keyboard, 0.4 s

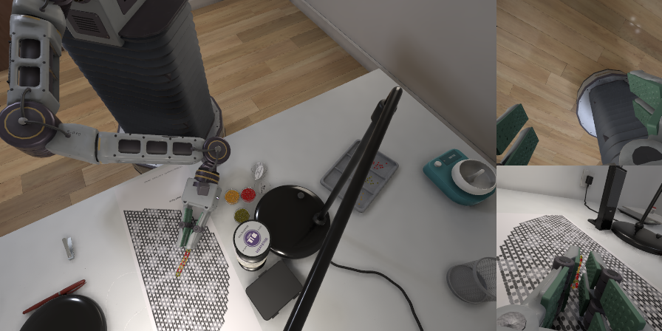R -170 658 168, -26 27 -93, -96 1 27, 11. L 6 459 953, 0 100 0, -29 0 -96, 112. Camera 691, -3 87 50, 100 4 0

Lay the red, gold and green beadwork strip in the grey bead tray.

R> a2 r18 s5 i3 l1 x1
